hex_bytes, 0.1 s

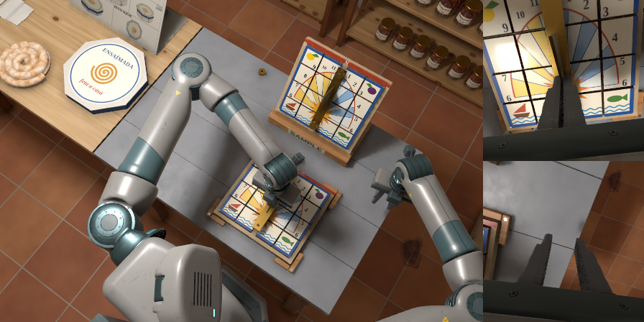R 426 1309 404, 0 100 0, 91 0 -41, 36. L 102 1331 409, 0 100 0, 83 0 -56, 2. Base. Camera 1407, 1 93 38, 100 -1 0

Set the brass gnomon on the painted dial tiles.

800800800800800800B7D7FF80081480A80780FFFF800800800
